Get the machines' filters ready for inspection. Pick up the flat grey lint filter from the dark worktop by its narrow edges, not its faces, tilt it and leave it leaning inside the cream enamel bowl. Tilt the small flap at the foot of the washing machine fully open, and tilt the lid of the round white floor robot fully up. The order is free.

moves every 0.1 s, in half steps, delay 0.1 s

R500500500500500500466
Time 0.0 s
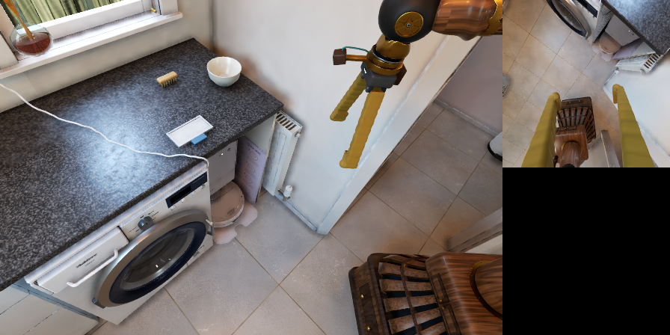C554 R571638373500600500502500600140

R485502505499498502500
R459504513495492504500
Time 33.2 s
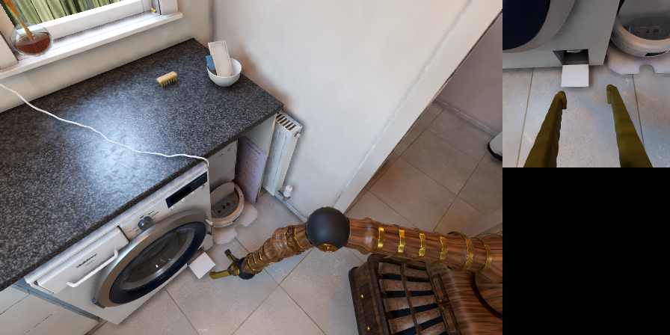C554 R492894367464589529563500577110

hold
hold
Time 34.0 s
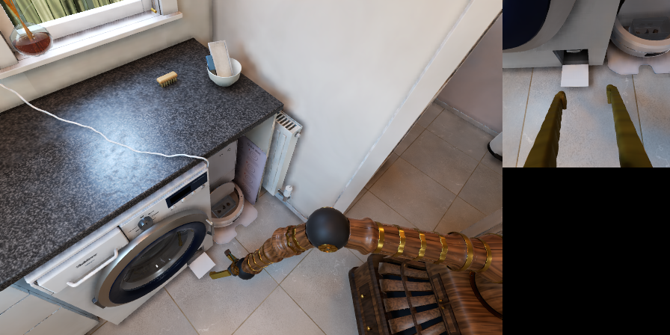C554 R492894367465589529563500577110

hold
hold
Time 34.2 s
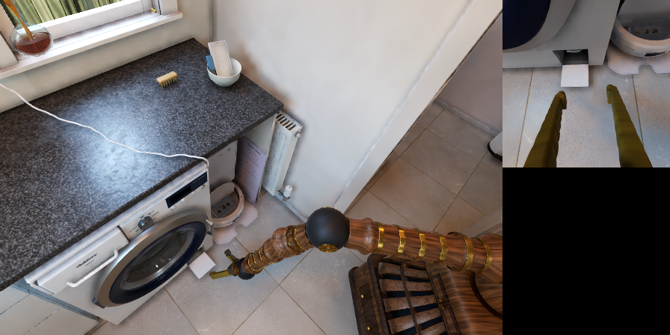C554 R492894367465589529563500577110

done
